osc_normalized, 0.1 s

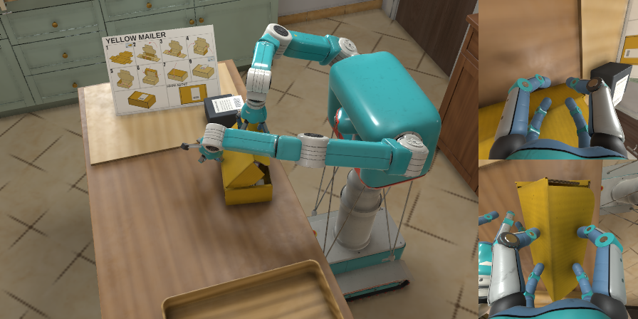R 489 28 184, 11 1 -99, -60 80 -6, 75, tips 0 -44 123, 45 0 123, 0 44 123, -44 0 123. L 625 -10 94, 2 -53 -85, 60 -67 44, 37, tips 0 25 123, 25 0 123, 0 -25 123, -25 0 123. Base. Camera 792 1161 1329, -15 -66 -73, -97 24 -2

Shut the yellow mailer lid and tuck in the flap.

[-0.004, 0.003, -0.028, -0.023, -0.062, 0.002, -0.19, 0.000, 0.000, 0.000, 0.000, 0.000, 0.000, 0.000, 0.000, 0.000, 0.000, 0.000, 0.000, -0.001, -0.003, -0.002, 0.000, 0.000, 0.000, 0.42, 0.000, 0.000, 0.000, 0.000, 0.000, 0.000, 0.000, 0.000, 0.000, 0.000, 0.000, 0.000, 0.000, 0.000, 0.000]
